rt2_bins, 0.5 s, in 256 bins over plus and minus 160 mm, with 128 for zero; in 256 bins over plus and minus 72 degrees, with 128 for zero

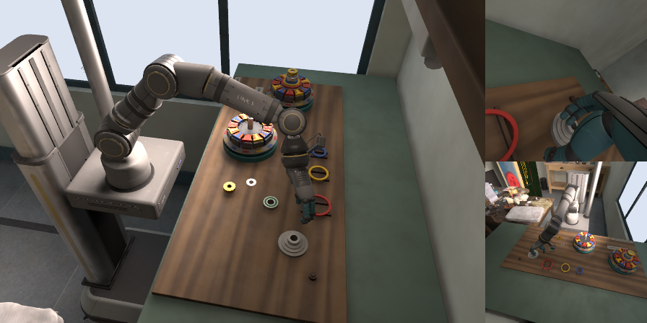R 586 -132 73, 0 0 -100, 36 -93 0, 43, tips 13 12 105, 20 67 105, 5 68 105. Base. Camera 545 -699 765, -13 71 -69, 98 18 0

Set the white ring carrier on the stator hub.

0 123 95 127 128 128 128 127 128 126 128 128 127 128 128 127 129 128 128 128
